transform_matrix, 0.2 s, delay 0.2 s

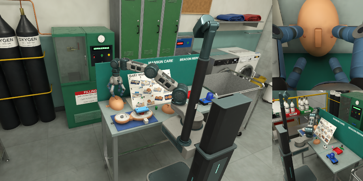R 580 382 123, 0 0 -100, 72 69 0, 80, tips 0 -49 158, 49 0 158, 0 50 158, -49 0 158. Base. Camera -634 792 836, 79 -39 -47, -42 -91 5
matrix: -0.691 0.723 0.002 0.580 0.723 0.691 -0.002 0.382 -0.003 0.000 -1.000 0.123; gripper: 0.080; thumb: 0.000 -0.049 0.158; index: 0.049 0.000 0.158; middle: 0.000 0.050 0.158; ring: -0.049 0.000 0.158
base: 0.000 0.000 0.000

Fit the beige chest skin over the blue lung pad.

matrix: -0.685 0.728 0.005 0.579 0.728 0.685 0.004 0.384 0.000 0.006 -1.000 0.094; gripper: 0.047; thumb: 0.000 -0.031 0.158; index: 0.033 0.000 0.158; middle: 0.000 0.032 0.158; ring: -0.033 0.000 0.158
